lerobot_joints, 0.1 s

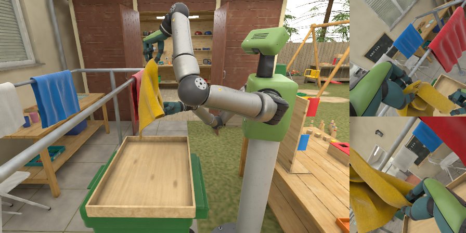R joints 35 6 -43 111 19 -41 104, 525 163 1173, 7 100 0, 100 -7 -1, 1, tips 15 35 126, 25 50 125, 4 52 126, -10 40 59, -21 40 53. L joints 109 38 -53 92 72 -104 37, 547 189 1412, 18 -1 -98, -97 18 -18, 7, tips 13 -29 124, 23 -53 125, 2 -50 126, -10 -43 56, -22 -42 51. Camera 217 979 1473, 26 -90 -36, -96 -27 -1
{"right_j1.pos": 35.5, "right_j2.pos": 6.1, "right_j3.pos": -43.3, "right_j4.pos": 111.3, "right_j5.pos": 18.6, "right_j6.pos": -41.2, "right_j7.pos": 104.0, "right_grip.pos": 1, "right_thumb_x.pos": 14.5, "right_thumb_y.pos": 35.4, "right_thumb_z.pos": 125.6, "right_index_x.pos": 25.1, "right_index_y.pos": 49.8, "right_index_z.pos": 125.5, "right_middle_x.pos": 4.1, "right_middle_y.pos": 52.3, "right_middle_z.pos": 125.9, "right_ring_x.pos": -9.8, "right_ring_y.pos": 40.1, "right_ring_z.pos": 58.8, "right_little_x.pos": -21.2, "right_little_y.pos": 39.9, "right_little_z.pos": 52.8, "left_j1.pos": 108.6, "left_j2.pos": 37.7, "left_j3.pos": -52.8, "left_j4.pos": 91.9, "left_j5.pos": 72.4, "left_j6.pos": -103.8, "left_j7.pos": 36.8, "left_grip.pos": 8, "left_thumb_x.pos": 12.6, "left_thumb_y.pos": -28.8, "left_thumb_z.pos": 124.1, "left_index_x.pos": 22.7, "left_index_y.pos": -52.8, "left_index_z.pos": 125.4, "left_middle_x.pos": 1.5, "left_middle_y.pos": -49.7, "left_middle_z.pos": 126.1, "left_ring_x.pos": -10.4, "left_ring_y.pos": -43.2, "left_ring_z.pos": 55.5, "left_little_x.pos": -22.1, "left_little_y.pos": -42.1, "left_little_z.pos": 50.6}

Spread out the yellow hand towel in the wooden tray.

{"right_j1.pos": 35.4, "right_j2.pos": 6.1, "right_j3.pos": -43.3, "right_j4.pos": 111.3, "right_j5.pos": 18.6, "right_j6.pos": -41.1, "right_j7.pos": 104.0, "right_grip.pos": 0, "right_thumb_x.pos": 17.1, "right_thumb_y.pos": 61.0, "right_thumb_z.pos": 116.5, "right_index_x.pos": 21.0, "right_index_y.pos": 38.7, "right_index_z.pos": 121.6, "right_middle_x.pos": 5.4, "right_middle_y.pos": 41.4, "right_middle_z.pos": 120.3, "right_ring_x.pos": -9.9, "right_ring_y.pos": 40.7, "right_ring_z.pos": 57.6, "right_little_x.pos": -21.0, "right_little_y.pos": 40.4, "right_little_z.pos": 51.5, "left_j1.pos": 108.5, "left_j2.pos": 37.8, "left_j3.pos": -52.8, "left_j4.pos": 92.1, "left_j5.pos": 72.4, "left_j6.pos": -103.8, "left_j7.pos": 36.8, "left_grip.pos": 0, "left_thumb_x.pos": 16.5, "left_thumb_y.pos": -51.0, "left_thumb_z.pos": 117.1, "left_index_x.pos": 21.3, "left_index_y.pos": -43.5, "left_index_z.pos": 121.6, "left_middle_x.pos": 4.8, "left_middle_y.pos": -38.9, "left_middle_z.pos": 120.0, "left_ring_x.pos": -10.7, "left_ring_y.pos": -42.9, "left_ring_z.pos": 55.6, "left_little_x.pos": -21.6, "left_little_y.pos": -41.9, "left_little_z.pos": 50.9}
